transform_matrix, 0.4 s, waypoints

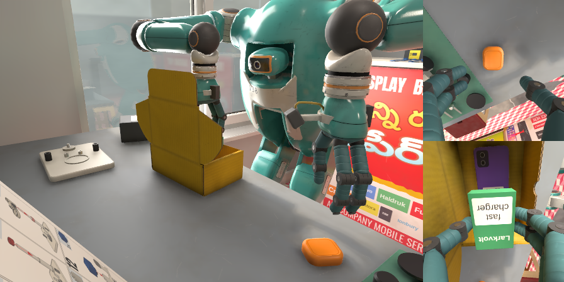R 408 11 120, 0 -1 -100, -100 -3 0, 51, tips 0 -34 145, 12 34 147, -12 34 146. L 456 369 127, 0 0 -100, -65 -76 0, 74, tips 0 46 145, 12 -45 147, -12 -45 147. Base. Camera 868 538 344, -64 -70 -32, -74 68 0
right matrix: 0.033 -0.999 0.002 0.408 -0.999 -0.033 -0.014 0.011 0.014 -0.001 -1.000 0.120; gripper: 0.051; thumb: 0.000 -0.034 0.145; index: 0.012 0.034 0.147; middle: -0.012 0.034 0.146
left matrix: 0.759 -0.651 0.003 0.456 -0.651 -0.759 0.000 0.369 0.002 -0.002 -1.000 0.127; gripper: 0.074; thumb: 0.000 0.046 0.145; index: 0.012 -0.045 0.147; middle: -0.012 -0.045 0.147
base: 0.000 0.000 0.000

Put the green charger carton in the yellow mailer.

right matrix: 0.042 -0.999 0.000 0.407 -0.999 -0.042 -0.016 0.012 0.016 0.001 -1.000 0.057; gripper: 0.036; thumb: 0.000 -0.027 0.144; index: 0.012 0.028 0.146; middle: -0.012 0.027 0.146
left matrix: 0.759 -0.651 0.003 0.456 -0.651 -0.759 0.001 0.368 0.002 -0.002 -1.000 0.127
